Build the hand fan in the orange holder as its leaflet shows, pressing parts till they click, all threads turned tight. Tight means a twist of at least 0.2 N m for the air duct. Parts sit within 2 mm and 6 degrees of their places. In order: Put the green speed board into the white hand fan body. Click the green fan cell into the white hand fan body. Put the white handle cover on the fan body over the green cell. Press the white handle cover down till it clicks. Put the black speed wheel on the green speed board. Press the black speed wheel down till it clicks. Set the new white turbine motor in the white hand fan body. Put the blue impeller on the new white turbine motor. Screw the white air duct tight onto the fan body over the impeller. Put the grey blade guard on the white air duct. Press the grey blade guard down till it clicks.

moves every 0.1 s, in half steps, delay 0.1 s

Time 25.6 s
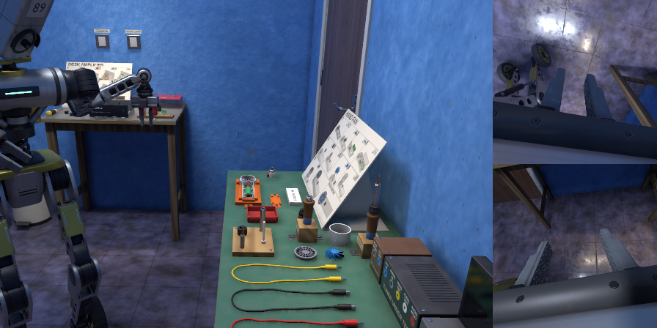C519 R361590502576564514518500402066e258595486 L391614701500600500600500499027e329588680

R502502499 B538501542
B545502549
R503502501 L500500500 B551503556
B556503562
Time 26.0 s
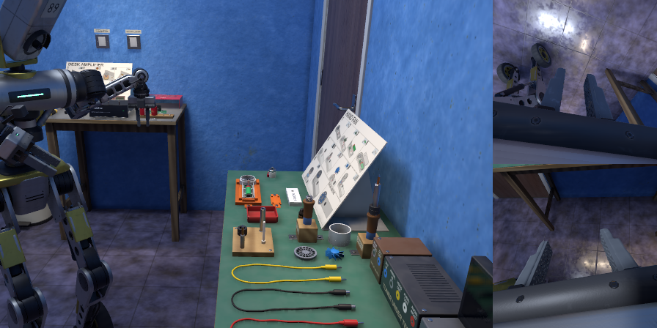C519 R385590497573564524531500405066e283595469 L388614699500600500599500513027e329588670

L500500500500498500500 B560503567
B564504571
B567505574
R503500501 B569505576
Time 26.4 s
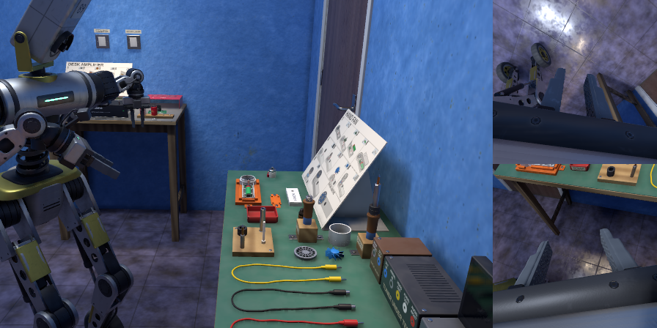C519 R423590497566564539550500413066e327595448 L383614694500600500594500534027e331588654

B569505577
B569505577
L498502501 B568505576
B566505573
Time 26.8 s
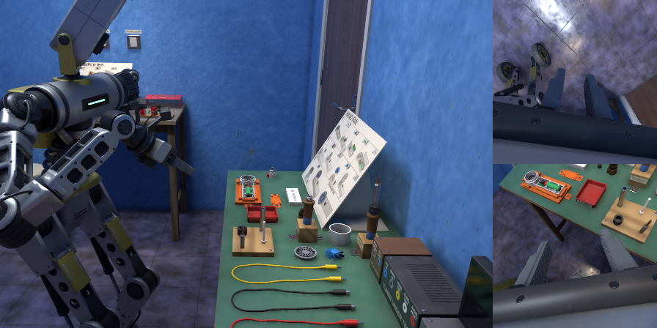C519 R465590506555564553569500428066e383595436 L380614688501600500583500555027e339588637

B562504569
B558503564
L500500500 B553503559
B547503552
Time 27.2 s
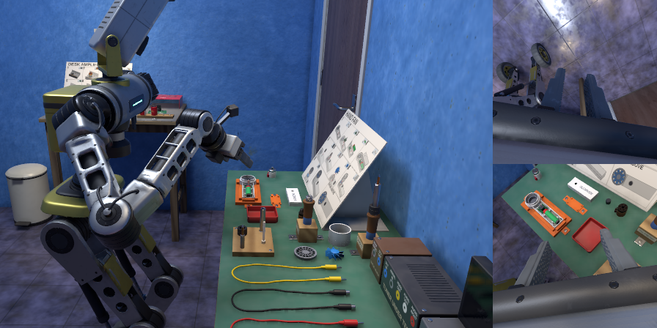C519 R499590521543564564583500444066e435595437 L378614682500600500570500571027e348588623

L501500502 B540502545
R497498499 B533501537
B526500529
B518500520
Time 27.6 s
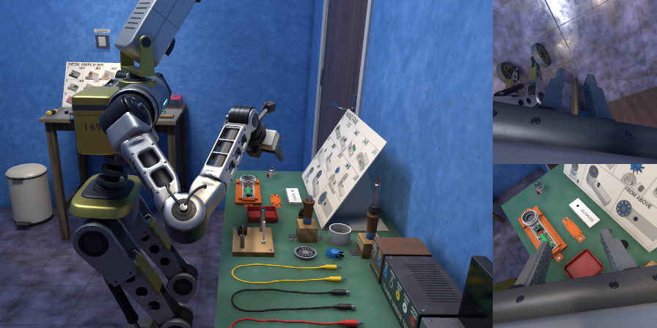C519 R518590535534564569589500455066e469595443 L377614678500600500560500580027e357588616

L500500500 B510500511
hold
R499500498
R499500498 L500500500
